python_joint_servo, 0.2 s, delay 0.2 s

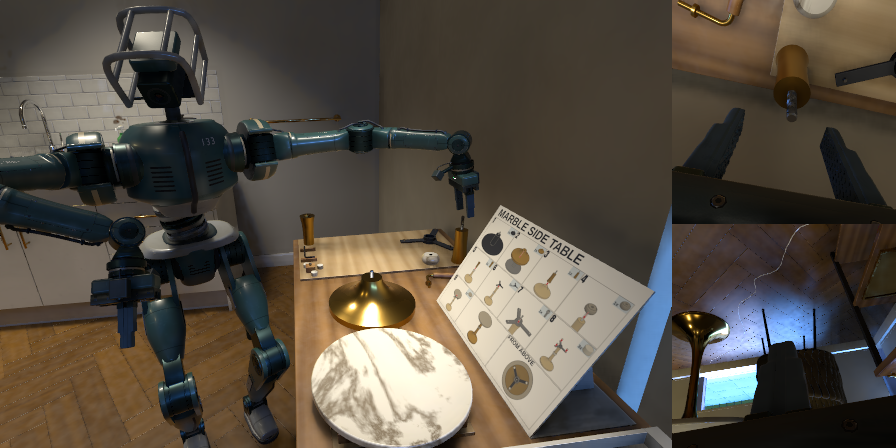R joints 104 43 -127 128 -134 75 -64, 443 -205 122, 55 -18 -82, 32 95 0, 0. L joints 103 74 -110 40 93 -80 32, 402 738 187, 7 14 -99, -91 41 0, 65. Torso joints 331. Base. Camera 1147 -142 559, -82 46 -35, 50 86 -4
right.servo_j([1.823, 0.747, -2.215, 2.242, -2.344, 1.304, -1.113])
right.gripper.move(0.000)
left.servo_j([1.789, 1.293, -1.912, 0.707, 1.626, -1.393, 0.555])
left.gripper.move(0.065)
torso.move(0.331)
base.move(0.000, 0.000, 0.000)

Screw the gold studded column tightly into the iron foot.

right.servo_j([1.824, 0.747, -2.214, 2.243, -2.343, 1.304, -1.113])
left.servo_j([1.764, 1.299, -1.911, 0.712, 1.637, -1.370, 0.557])
